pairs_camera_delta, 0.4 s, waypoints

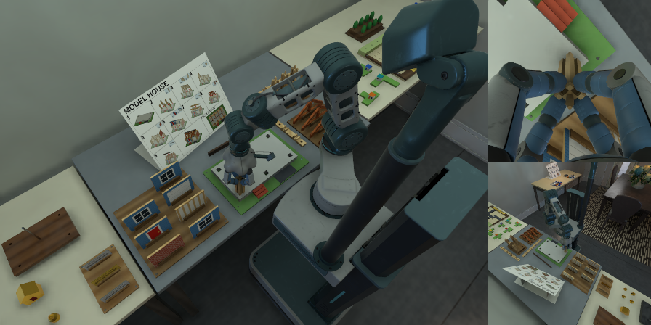R -14 52 1040, 0 56 83, -76 53 -36, 17, tips 0 -18 157, 18 0 157, 0 19 157, -18 0 157. Base. Camera 1819, 0 -57 -82

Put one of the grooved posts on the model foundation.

position x=+0 y=+0 z=+0 grip=+11 thumb thumb_x=+0 thumb_y=-6 thumb_z=+0 index index_x=+6 index_y=+0 index_z=+0 middle middle_x=+0 middle_y=+6 middle_z=+0 ring ring_x=-6 ring_y=+0 ring_z=+0 | base forward=+0 left=+0 turn_left=+0.0
